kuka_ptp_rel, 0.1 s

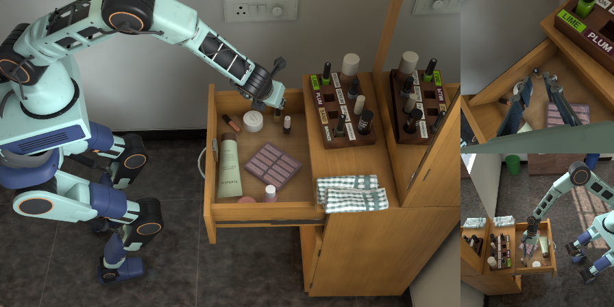R joints 34 53 18 97 35 26 77, 611 -79 748, 35 38 -86, 74 -68 0, 29. Torso joints 291. Base. Camera 281 -912 1817, 12 55 -83, 95 -30 -6

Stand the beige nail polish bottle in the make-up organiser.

PTP_REL {A1 -0.44, A2 0.70, A3 -0.18, A4 -0.55, A5 -0.01, A6 -0.01, A7 0.19}
